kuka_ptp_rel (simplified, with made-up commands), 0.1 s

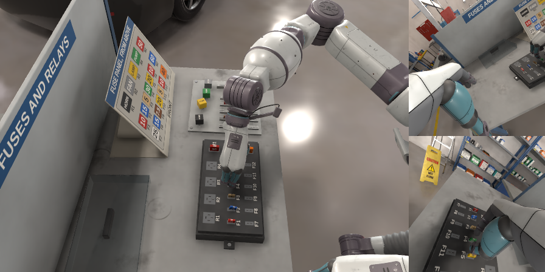R joints 143 56 -100 114 113 -53 -22, 666 -113 78, 1 3 -100, 26 97 3, 8, tips 22 36 153, 24 75 155, 9 53 90. L joints 151 70 -67 136 -84 101 -114, 501 247 287, 0 0 -100, -100 0 0, 119, tips 22 14 152, 30 -130 154, 6 -130 154. Torso joints 277. Camera 740 411 905, 1 -63 -77, -100 -4 1

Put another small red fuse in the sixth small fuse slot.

R: PTP_REL {A1 0.03, A2 1.66, A3 0.53, A4 0.20, A5 0.28, A6 -0.68, A7 -0.36}
R: GRIP(3.3)
R: SET_thumb({thumb_x 0.0, thumb_y 1.3, thumb_z 0.2})
L: PTP_REL {A1 0.03, A2 -0.08, A3 0.00, A4 0.03, A5 0.01, A6 0.04, A7 0.09}
